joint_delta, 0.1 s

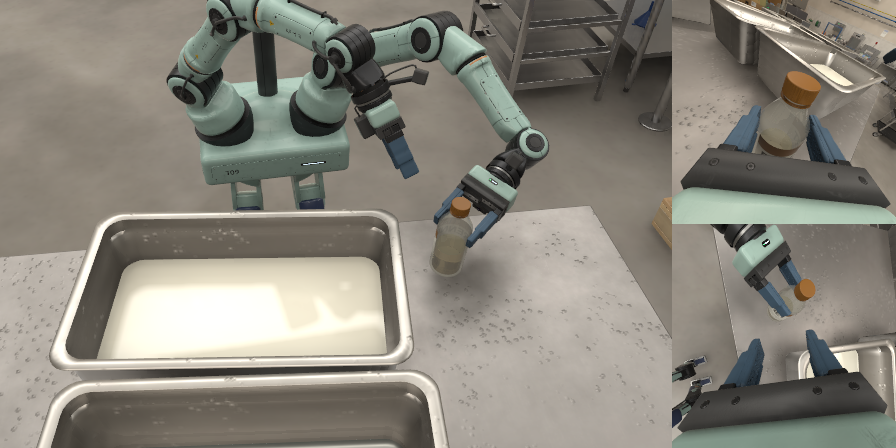R joints -56 44 -22 56 -1 56 124, 466 202 209, 41 38 -83, 90 -4 43, 60. L joints 22 35 -9 70 71 74 72, 543 286 112, 56 -78 -27, -77 -61 17, 63. Torso joints 308. Camera 1297 -69 912, -70 12 -70, 17 98 0

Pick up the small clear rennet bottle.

L504514500485501511525485
